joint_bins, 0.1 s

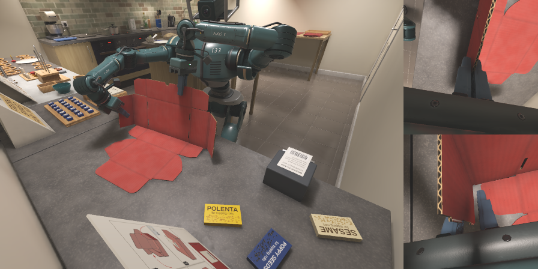R joints 95 18 -106 43 -62 115 -154, 516 -207 84, -55 0 -83, 0 100 0, 19. L joints 116 30 -93 104 107 -87 -17, 435 64 212, 17 -10 -98, 98 -1 17, 3. Torso joints 285. Base. Camera 979 461 480, -71 -40 -58, -49 87 -1

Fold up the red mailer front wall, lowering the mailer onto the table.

128 128 128 128 128 128 128 73 128 128 128 128 128 128 128 3 128 128 128 128
